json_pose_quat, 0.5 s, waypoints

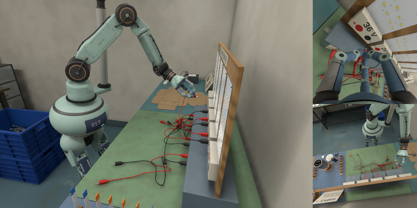R 489 367 195, 86 4 -51, 30 -85 43, 2, tips 0 -12 146, 1 1 141, -12 7 146. Base. Camera 860 -543 556, -52 75 -40, 82 57 -1
{"arm": {"position": [0.489, 0.367, 0.195], "rotation": [0.115, 0.833, 0.244, 0.484], "gripper": 0.002, "thumb": [0.000, -0.012, 0.146], "index": [0.001, 0.001, 0.141], "middle": [-0.012, 0.007, 0.146]}, "base": [0.000, 0.000, 0.000]}

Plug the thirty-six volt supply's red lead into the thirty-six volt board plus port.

{"arm": {"position": [0.520, 0.403, 0.177], "rotation": [0.049, 0.785, 0.351, 0.508], "gripper": 0.010, "thumb": [-0.001, 0.011, 0.131], "index": [-0.007, -0.004, 0.135], "middle": [0.012, -0.016, 0.121]}, "base": [-0.001, 0.000, 0.000]}
